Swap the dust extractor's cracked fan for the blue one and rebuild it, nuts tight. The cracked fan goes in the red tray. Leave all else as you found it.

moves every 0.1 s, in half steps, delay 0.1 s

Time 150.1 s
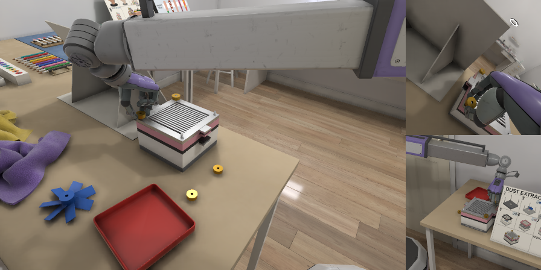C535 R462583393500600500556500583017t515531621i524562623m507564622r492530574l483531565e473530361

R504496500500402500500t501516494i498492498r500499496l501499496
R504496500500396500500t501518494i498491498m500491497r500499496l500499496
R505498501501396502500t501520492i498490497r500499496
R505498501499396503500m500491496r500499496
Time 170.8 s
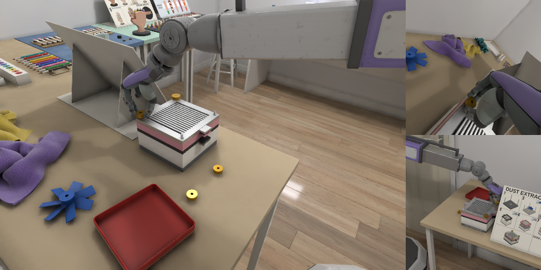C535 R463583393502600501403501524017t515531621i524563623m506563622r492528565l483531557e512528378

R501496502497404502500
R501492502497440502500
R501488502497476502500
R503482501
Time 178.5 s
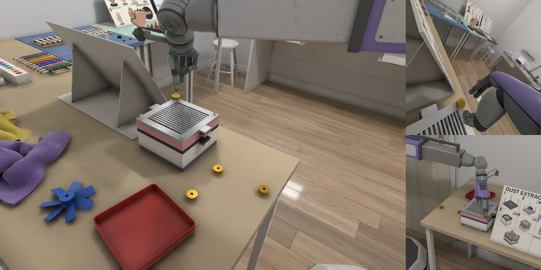C535 R484573420500600500509500600038t515521622i524574623m507574623r491532579l482532570e510520380

R499508505
R503504501
R503500501500500500500
hold
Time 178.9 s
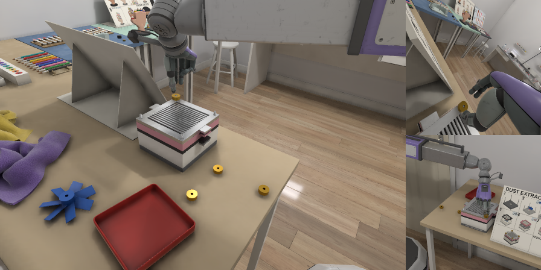C535 R483575421500600500517500598038t515521622i524574623m507574623r491532579l482532570e505522382

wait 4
R503510501
R503522501
R503532501
R502536499
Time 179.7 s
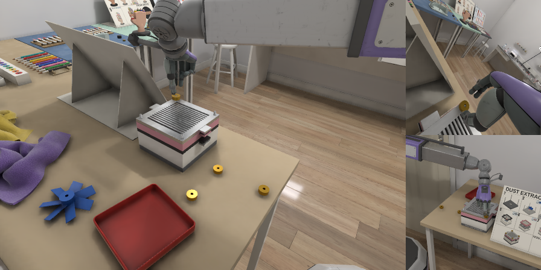C535 R483578421500600500517500598038t515521622i524574623m507574623r491532579l482532570e505526382

R500528500
R503516501
R503506501
R503500501
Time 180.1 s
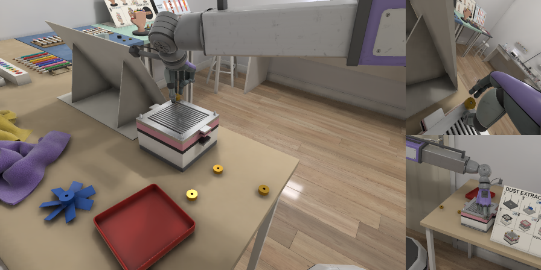C535 R483584421500600500517500598038t515521622i524574623m507574623r491532579l482532570e504529382

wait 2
Rt500504500i500494500m500496500
Rt500505500i500493500m500495500
Ri500492500m500495500
Rt500504500i500492499m500495500
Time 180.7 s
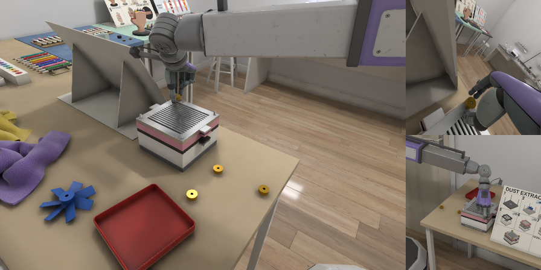C535 R483584421500600500517500598030t515525622i524568623m507570623r491532579l482532570e504529382

Rt500504500i500493499m500495500
Rt500504500i500494499m500495500
Rt500504500i500501500m500495500
Rt500502500m500495500
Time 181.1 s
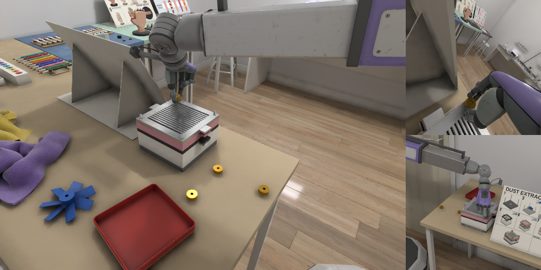C535 R483584421500600500517500598021t515528622i524563623m507565623r491532579l482532570e504529382

Rt501510497i499496499m499495498r500499498l501500499
Rt502518494i498491498m499491496r500499496l501499496
Rt501513496i499494499m499494497l502499496
Rt501515495i499494499m500493497r500499496l502499496
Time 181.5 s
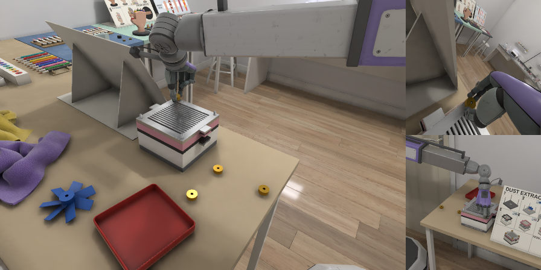C535 R483584421500600500517500598018t515530622i524562623m506563623r491531577l482532569e504529382

R503498501500492500500t502517494i499492498m500491496r500499496l502500496
R504498500500478500500t502519493i499491498r500499496l501499496
R504498500500466500500t502520493i499490498m500489496r500499496l501499496
R504498500500462500500r500499496l501499496
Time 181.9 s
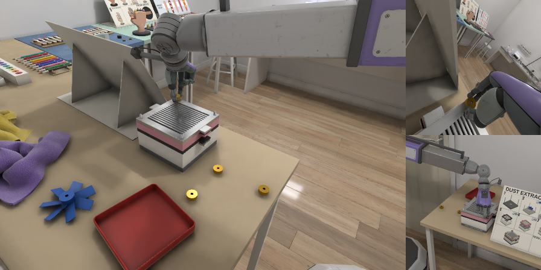C535 R483584421500600500510500599017t516530622i524562623m506563623r491530573l484531563e506529382

R505498501500462500500t500522491i498488497m499488495r500499496
R505498501499462503500t500525489i497487496m499487494r500499496
R505498501499462503500t500528488i497486496m499486494r500499496l500501499
R505498501500462500500r500500496l500501499
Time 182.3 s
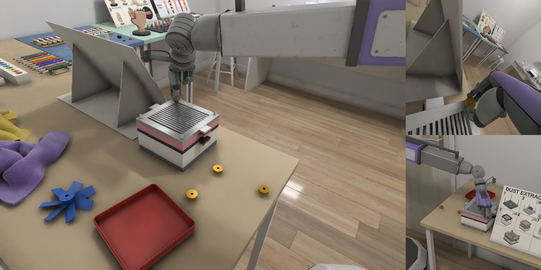C535 R483584421500600500483500598016t517530622i524561623m506562623r492529569l484530559e514529383

R504498502500462500500r500500496
R504498502500462500500t499527488l500501499
R505498501500462500500
R504498502500462500500r500500497
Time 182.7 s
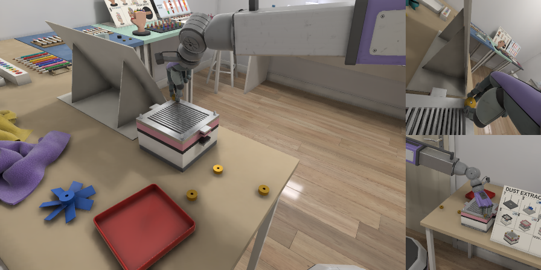C535 R483584421501600500453500588016t517530622i524562623m506562623r492528566l483531557e522529386

R504498502498462501500
R505498504498462501500
R505498504501470502500
hold
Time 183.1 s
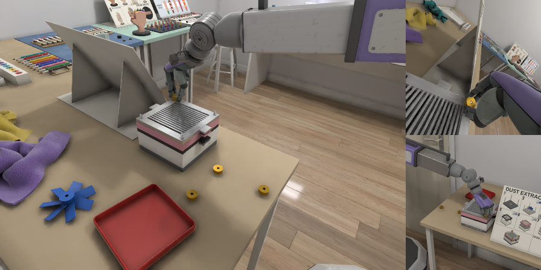C535 R483584421500600500433500574016t516531622i524562623m506562623r492528565l483531556e525529390

R504498502500496500500
hold
Rt498527488
R504498502498496501500
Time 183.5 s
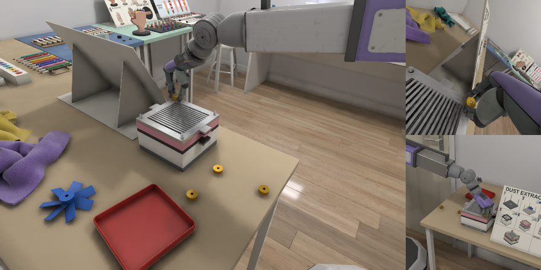C535 R483584421500600501428500570016t516531622i524562623m506562623r492528565l483531556e527529391

R504498502498488501500
R504498502500480500500
R504498502500478500500
R504498502500480500500
